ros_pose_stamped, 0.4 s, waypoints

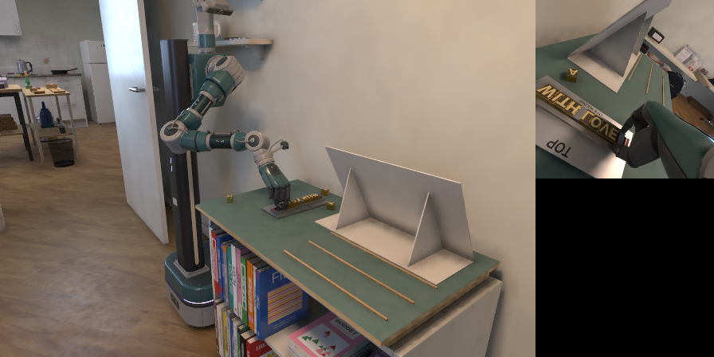R -3 -580 91, 5 3 -100, -1 -100 -4, 11, tips 16 29 124, 16 64 125, 7 45 63, -10 43 56, -22 42 51. Base. Camera -697 -1480 569, 55 77 -32, 81 -58 -1
pose: {position: {x: -0.0033, y: -0.5798, z: 0.0912}, orientation: {x: -1.000, y: 0.008, z: -0.023, w: 0.018}}
gripper: {position: 0.0108}
thumb: {thumb_x: 0.0158, thumb_y: 0.0289, thumb_z: 0.1245}
index: {index_x: 0.0156, index_y: 0.0642, index_z: 0.1247}
middle: {middle_x: 0.0066, middle_y: 0.0452, middle_z: 0.0626}
ring: {ring_x: -0.0098, ring_y: 0.0430, ring_z: 0.0558}
little: {little_x: -0.0217, little_y: 0.0415, little_z: 0.0511}
base: {forward: 0.0000, left: 0.0000, turn_left: 0.000}

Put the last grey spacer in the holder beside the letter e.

pose: {position: {x: -0.0002, y: -0.5783, z: 0.0879}, orientation: {x: -1.000, y: 0.007, z: -0.022, w: -0.003}}
gripper: {position: 0.0000}
thumb: {thumb_x: 0.0173, thumb_y: 0.0413, thumb_z: 0.1213}
index: {index_x: 0.0170, index_y: 0.0552, index_z: 0.1220}
middle: {middle_x: 0.0066, middle_y: 0.0444, middle_z: 0.0631}
ring: {ring_x: -0.0099, ring_y: 0.0424, ring_z: 0.0563}
little: {little_x: -0.0214, little_y: 0.0416, little_z: 0.0512}
base: {forward: 0.0000, left: -0.0001, turn_left: 0.000}
